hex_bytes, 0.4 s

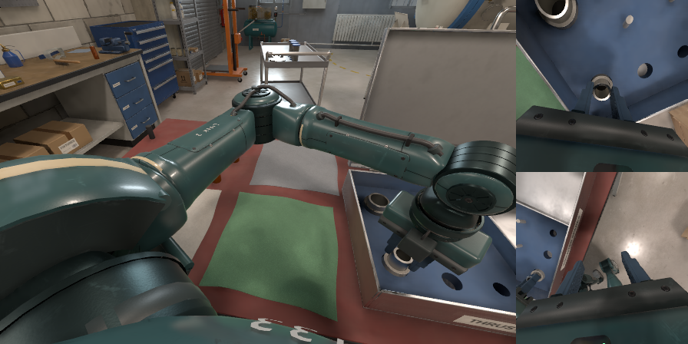R 413 246 -20, 16 98 9, 44 1 -90, 68. L 257 351 190, 13 98 12, 63 1 -77, 31. Base. Head 43 40. Camera 416, 0 64 77, 100 0 0

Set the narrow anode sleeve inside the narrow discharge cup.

8008008008008008006207E780A873800800800C1C800800800800800
